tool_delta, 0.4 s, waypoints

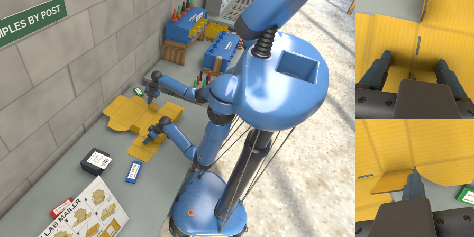R -95 1125 1291, -20 98 -1, -90 -18 40, 0. L -76 1187 1011, -43 88 20, 42 0 91, 79. Base. Camera 1207, 7 70 71, 100 -9 0

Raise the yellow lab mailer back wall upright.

R504458482489500499501 L493498512501501498501 B500500500
